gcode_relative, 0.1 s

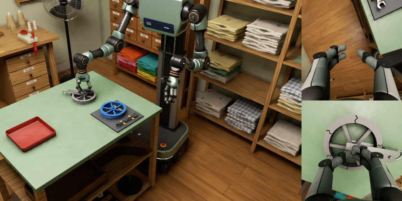R 561 -291 52, 0 0 -100, 47 -88 0, 2, tips 0 -11 145, 12 9 147, -12 9 146. L 442 272 137, 37 0 -93, -56 -80 -23, 27, tips 0 23 145, 12 -22 147, -12 -22 147. Base. Camera 1717 908 1087, -71 -42 -56, -53 85 4

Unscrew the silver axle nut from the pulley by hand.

T1 G91 G1 X0.3 Y-0.2 Z0.1 A0.1 B-0.1 C12.2 S0.0
T2 G91 G1 X0.0 Y0.0 Z0.0 A0.0 B0.0 C0.0 S27.6
